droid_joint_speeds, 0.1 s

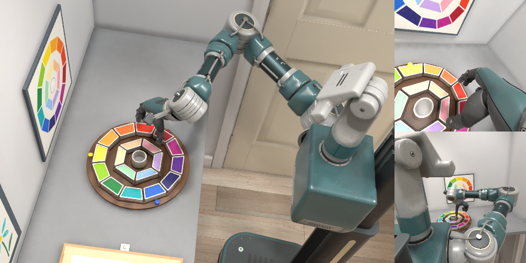R joints 103 38 -93 117 65 -103 121, 525 -92 94, 10 11 -99, 72 -70 -1, 81, tips 14 -1 124, 24 94 126, 6 94 125, -10 40 64, -21 39 58. Torso joints 574. Base. Camera 359 693 1181, 2 -60 -80, -98 -19 11

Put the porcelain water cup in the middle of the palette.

[0.22, 0.69, 0.02, 0.23, 0.09, 0.09, -0.48, 0.16, 0.000, 0.000, 0.000, 0.000, 0.000, 0.000, 0.000, 0.000, 0.000, 0.000, 0.000, 0.000, 0.000, 0.000, 0.000, 0.000, 0.000, 0.000, 0.00]
